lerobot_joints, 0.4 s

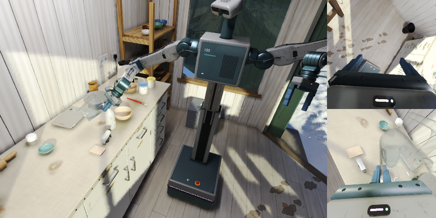R joints -4 62 110 26 -81 37, 510 -616 206, 39 -49 -77, -39 -85 34, 6. L joints 10 114 134 -80 59 79, 437 381 467, 43 -8 -90, 48 -82 30, 110. Torso joints 938. Camera 1334 56 919, -78 -26 -57, -35 93 5
{"right_j1.pos": -3.9, "right_j2.pos": 62.1, "right_j3.pos": 109.5, "right_j4.pos": 25.6, "right_j5.pos": -80.8, "right_j6.pos": 37.0, "right_grip.pos": 6, "left_j1.pos": 9.8, "left_j2.pos": 113.5, "left_j3.pos": 134.2, "left_j4.pos": -80.5, "left_j5.pos": 59.2, "left_j6.pos": 78.8, "left_grip.pos": 100, "t1.pos": 938.0}

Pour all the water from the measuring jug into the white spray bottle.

{"right_j1.pos": -3.8, "right_j2.pos": 61.9, "right_j3.pos": 109.7, "right_j4.pos": 25.0, "right_j5.pos": -81.0, "right_j6.pos": 37.0, "right_grip.pos": 0, "left_j1.pos": 10.0, "left_j2.pos": 113.2, "left_j3.pos": 134.2, "left_j4.pos": -80.6, "left_j5.pos": 59.6, "left_j6.pos": 78.8, "left_grip.pos": 100, "t1.pos": 938.1}
